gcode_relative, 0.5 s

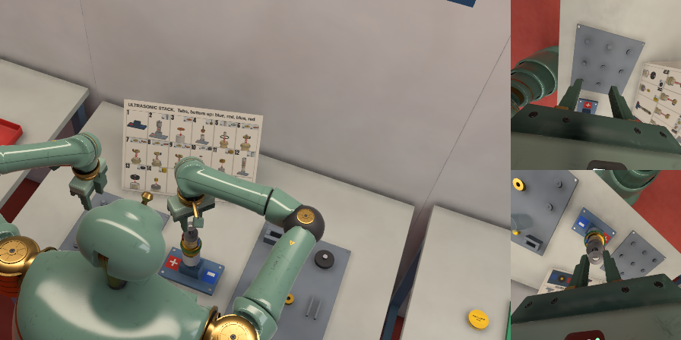R 406 -4 254, -3 2 -100, -73 68 3, 26. L 403 279 223, 0 0 -100, 100 -2 0, 50. Base. Camera -391 -360 1641, 59 15 -79, 33 -94 7

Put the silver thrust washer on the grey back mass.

T1 G91 G1 X-0.2 Y0.7 Z-9.6 A0.0 B0.0 C0.0 S21.8
